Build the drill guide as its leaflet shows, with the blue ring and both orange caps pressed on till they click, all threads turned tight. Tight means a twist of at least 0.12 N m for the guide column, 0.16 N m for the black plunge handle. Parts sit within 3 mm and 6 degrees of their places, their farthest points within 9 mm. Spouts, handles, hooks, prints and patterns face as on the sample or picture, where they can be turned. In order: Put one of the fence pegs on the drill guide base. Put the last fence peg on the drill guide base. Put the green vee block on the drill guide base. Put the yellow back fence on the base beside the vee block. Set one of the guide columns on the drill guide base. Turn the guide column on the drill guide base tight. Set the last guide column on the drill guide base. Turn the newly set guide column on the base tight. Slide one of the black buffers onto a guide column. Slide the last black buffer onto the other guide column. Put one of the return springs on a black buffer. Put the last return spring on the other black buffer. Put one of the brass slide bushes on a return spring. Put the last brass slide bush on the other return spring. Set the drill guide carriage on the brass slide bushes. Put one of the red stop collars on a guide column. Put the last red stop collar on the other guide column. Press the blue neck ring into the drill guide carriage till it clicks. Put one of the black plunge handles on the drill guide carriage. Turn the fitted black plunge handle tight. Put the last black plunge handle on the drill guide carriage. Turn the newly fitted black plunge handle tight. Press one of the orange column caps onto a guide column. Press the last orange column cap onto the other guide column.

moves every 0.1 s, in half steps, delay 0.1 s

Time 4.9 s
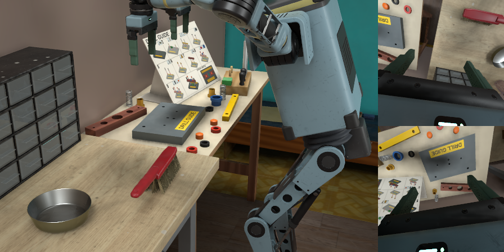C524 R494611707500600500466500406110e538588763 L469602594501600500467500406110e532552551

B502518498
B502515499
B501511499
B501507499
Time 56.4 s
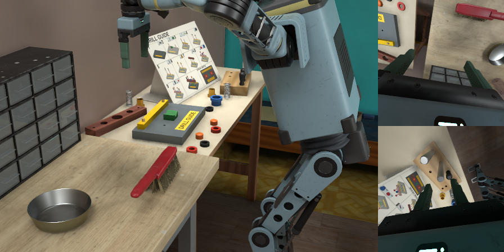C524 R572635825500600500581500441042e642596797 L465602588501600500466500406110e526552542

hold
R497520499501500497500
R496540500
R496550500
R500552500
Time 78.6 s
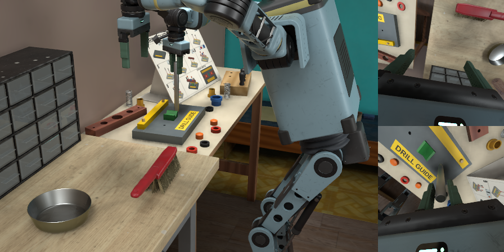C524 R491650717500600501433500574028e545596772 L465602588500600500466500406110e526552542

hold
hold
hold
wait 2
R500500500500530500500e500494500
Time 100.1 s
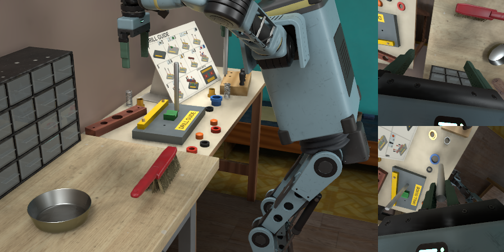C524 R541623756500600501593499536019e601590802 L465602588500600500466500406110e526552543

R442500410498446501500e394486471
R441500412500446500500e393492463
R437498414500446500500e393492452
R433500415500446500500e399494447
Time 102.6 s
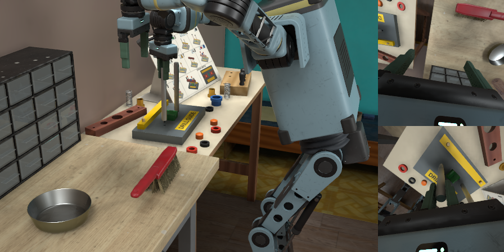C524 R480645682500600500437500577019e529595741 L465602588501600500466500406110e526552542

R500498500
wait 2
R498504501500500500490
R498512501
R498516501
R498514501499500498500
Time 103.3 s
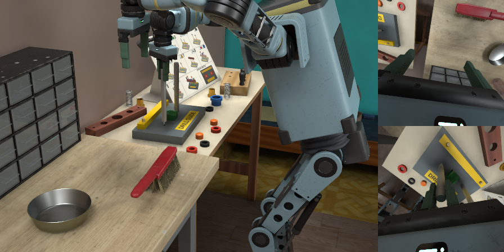C524 R480647682500600500437500577019e529596741 L465602588501600500466500406110e526552542

R499514498
R501514497
R500508500
hold
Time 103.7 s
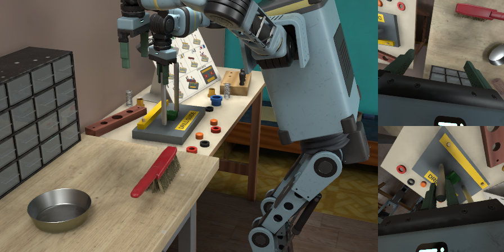C524 R480650682501600500437501577019e529598740 L465602588500600500466500406110e526552543

hold
R500502500500500500500
R498502501500506500500
R498502501500530500500
R498502501500560500500
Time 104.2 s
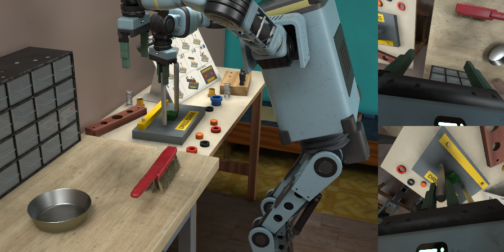C524 R480650682501600500438501578019e529598740 L465602588500600500466500406110e526552543

R498502501500584500500
R498502501500598500500e500498500
R498502501500602500500
R498502501500604500500
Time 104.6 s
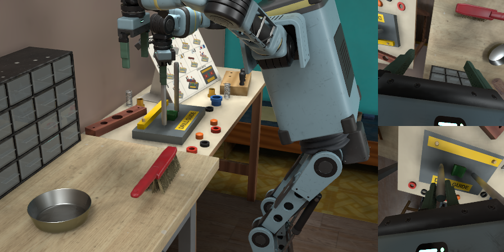C524 R480650682501600500490500599019e529598740 L465602588500600500466500406110e526552543

R498502501500604500500
R498502501500604500500e500500500
R498502501499606498500
R498502501499606498500
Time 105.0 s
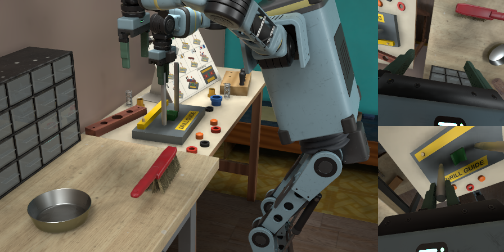C524 R480650682500600500562500579019e529599740 L465602588500600500466500406110e526552542

R500502500499604498500
R500502500499604498500e500500500
R500502500499604498500
R500502500499604498500
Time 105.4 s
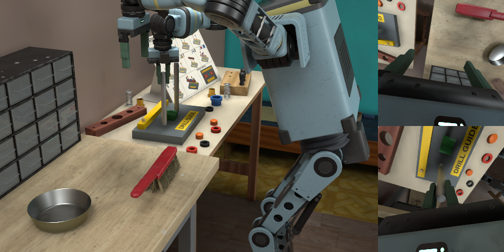C524 R480650682500600500599500512019e529600741 L465602588500600500466500406110e526552542

R500502500499604498500
R500502500499604498500e500502500
R500502500499604498500
R500502500500604500500
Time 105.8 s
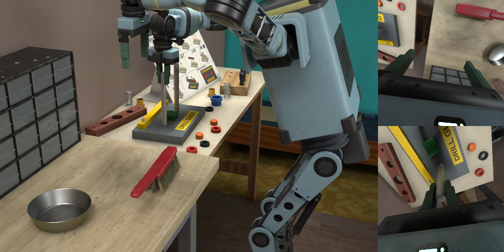C524 R480650682500600500574500432019e529600741 L465602588500600500466500406110e526552542

R498502501500604500500
R498502501500604500500e500502500
R498502501500606500500
R498502501500604500500
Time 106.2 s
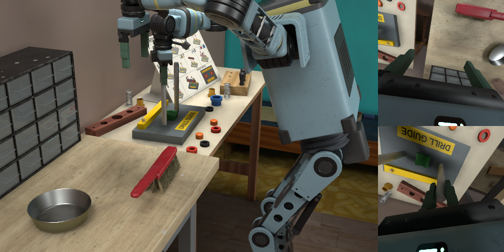C524 R480650682500600500515500401019e529601740 L465602588500600500466500406110e526552542

R498502501500604500500
R498502501500604500500e500504500
R498502501500604500500
R498502501500604500500
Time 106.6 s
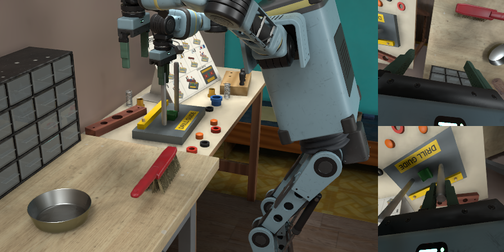C524 R480650682500600500442500419019e529603740 L465602588500600500466500406110e526552542

R498502501500604500500e499504498
R498502501500606500500
R498502501500606500500
R498502501500600500500
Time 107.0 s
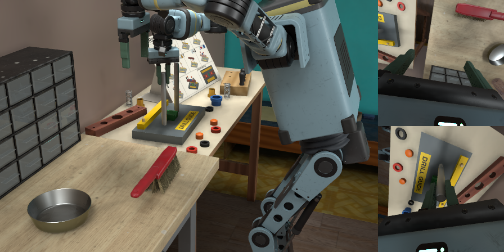C524 R480650682500600500400500493019e529604739 L465602588500600500466500406110e526552543

R498502501500578500500e500504500
R498502501500552500500
R500502500500528500500
hold
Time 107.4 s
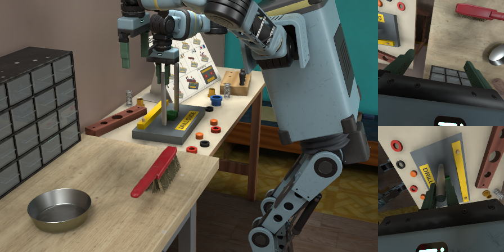C524 R480650682500600500408500540019e529605739 L465602588501600500466500406110e526552543

hold
hold
R500504500500498500510
R498504501500498500509
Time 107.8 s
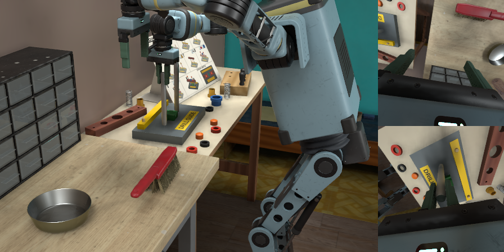C524 R480650682500600500410500544020e529605739 L465602588500600500466500406110e526552543

hold
hold
R502498499500498500500
R502500499500486500500
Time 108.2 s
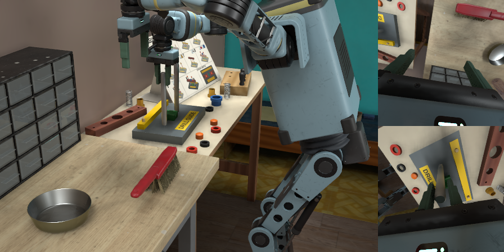C524 R480650682500600500410500544028e529605739 L465602588500600500466500406110e526552543

R500500500500472500500
R500500500500452500500
R500498500500434500500
R500500500500416500500e502488504
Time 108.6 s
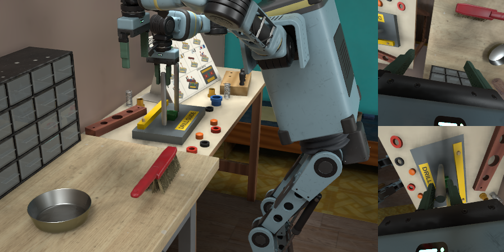C524 R480650682500600500403500524028e529605739 L465602588500600500466500406110e526552543

R500500500500402500500
R501500502499398498500
R500500500499396498500
R500498500498396501500e499492503
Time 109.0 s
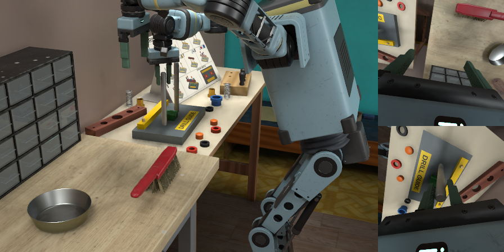C524 R480650682501600500409501458028e529603740 L465602588500600500466500406110e526552542

R500498500498396501500
R501500502500396500500
R500500500500396500500
R500500500500394500500e500490500
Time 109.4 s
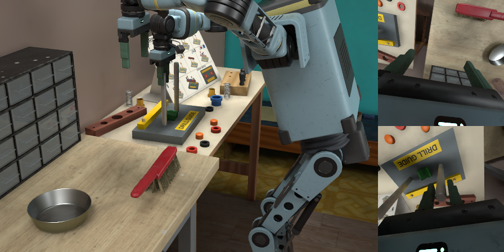C524 R480650682501600500474500403028e529602740 L465602588501600500466500406110e526552542

R500498500500396500500
R498498501500396500500
R500500500500396500500
R500500500500396500500e499492503
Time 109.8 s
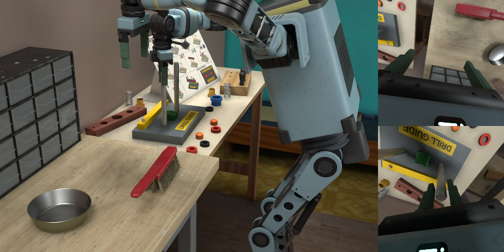C524 R480650682501600500549500413028e529601740 L465602588500600500466500406110e526552542

R500500500500396500500
R500500500500396500500
R500498500498394501500
R500500500498394501500e501494502
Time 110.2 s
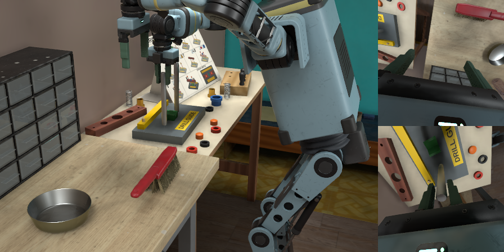C524 R480650682501600500596499472028e529600740 L465601588500600500466500406110e526552542

R500500500500396500500
R500500500500396500500
R500502500500394500500
R500500500500396500500e500492500
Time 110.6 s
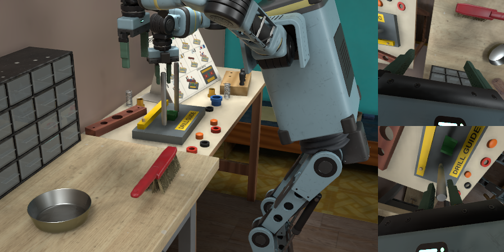C524 R480650682501600500588499548028e529600740 L465602588501600500466500406110e526552543

R500500500500396500500
R500500500500396500500
R500500500498396501500
R500500500498394501500e498494501
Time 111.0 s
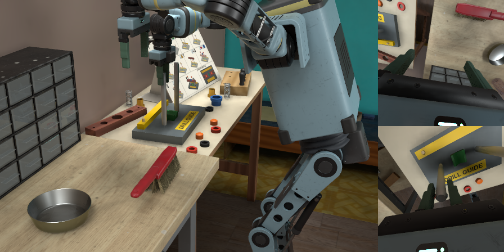C524 R480650682501600500530500596028e529599740 L465602588500600500466500406110e526552542

R500500500500394500500
R500498500500396500500
R500498500498402501500
R500500500498422501500
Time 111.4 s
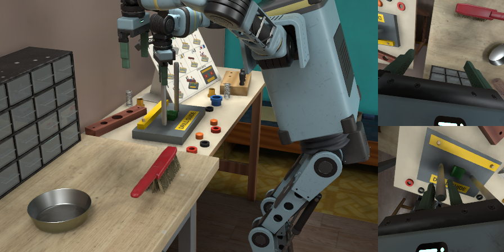C524 R480650682501600500462500593028e529598740 L465602588501600500466500406110e526552543

R500500500500448500500
R500500500500472500500e499492498
hold
hold
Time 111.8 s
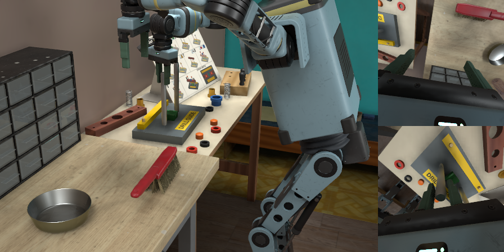C524 R480650682501600500428501569028e529598740 L465602588500600500466500406110e526552542

R500502500500502500472
hold
hold
hold
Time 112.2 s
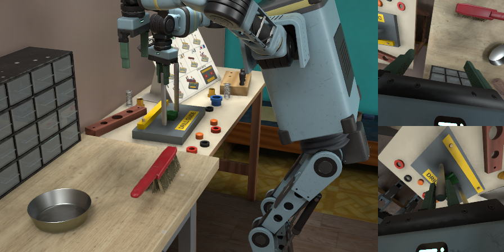C524 R480650682501600500428501569019e529598741 L465602588501600500466500406110e526552543

hold
hold
R498500501500530500500
R498500501500564500500
R500502500500586500500
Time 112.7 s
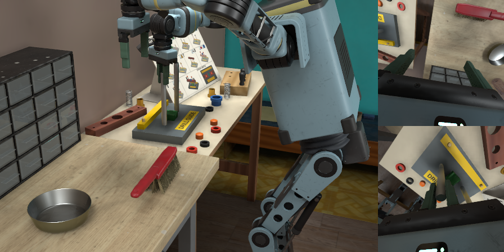C524 R480650682501600500439501579019e529598741 L465602588500600500466500406110e526552542

R500502500500600500500
R500502500502604499500e499498498
R500502500502606499500
R500504500500608500500
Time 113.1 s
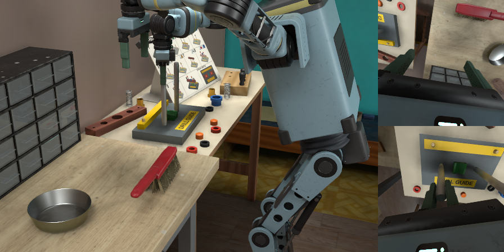C524 R480650682500600500507500600019e529599741 L465602588501600500466500406110e526552543

R500504500500606500500
R500504500499606498500e499500498
R500504500499608498500
R500504500499606498500
